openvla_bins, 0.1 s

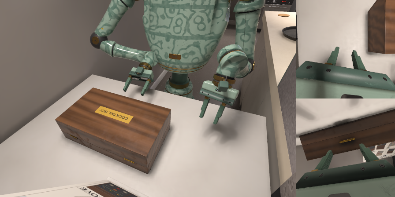R -68 -37 800, -37 83 -42, 91 22 -36, 85. L 218 67 600, -23 92 33, -78 -37 50, 40. Base. Camera 584, -5 -77 -64

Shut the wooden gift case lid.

128 124 128 132 129 127 196 128 128 128 128 128 128 94 128 128 128
